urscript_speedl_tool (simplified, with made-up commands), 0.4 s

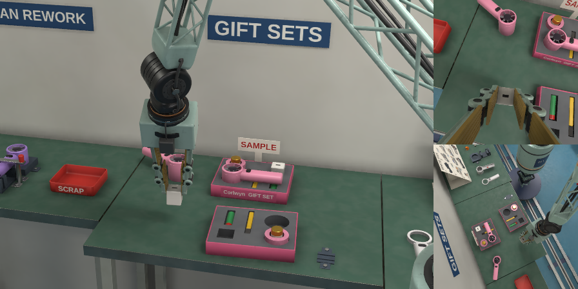R -95 772 1385, 1 94 35, 100 1 -8, 35. Base. Camera 890, 0 43 90, 100 -1 0

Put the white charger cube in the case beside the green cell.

speedl(in_tool([-0.104, 0.195, -0.068, -0.03, 0.01, 0.09]), a=5)
rq_move(213)
set_base([0.000, 0.000, 0.000])
